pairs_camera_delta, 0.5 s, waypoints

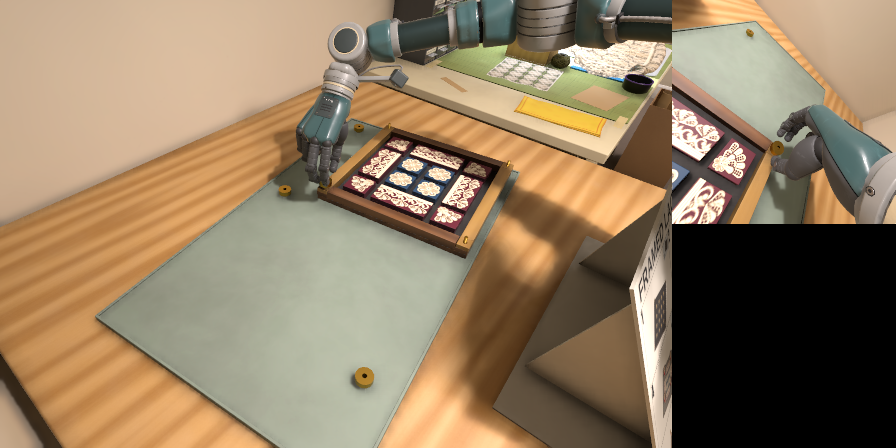R -16 -98 797, -5 78 63, -44 55 -71, 32, tips 15 24 124, 24 70 125, 6 71 125, -10 40 66, -21 39 59. Base. Camera 522, 3 -75 -66

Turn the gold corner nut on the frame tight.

position x=-1 y=+10 z=+10 rotation rx=+0.2 ry=+0.2 rz=+0.0 grip=-10 thumb thumb_x=+0 thumb_y=+4 thumb_z=+0 index index_x=+0 index_y=-6 index_z=+0 middle middle_x=+0 middle_y=-4 middle_z=+0 ring ring_x=+0 ring_y=+0 ring_z=+0 little little_x=+0 little_y=+0 little_z=+0 | base forward=+0 left=+0 turn_left=+0.0
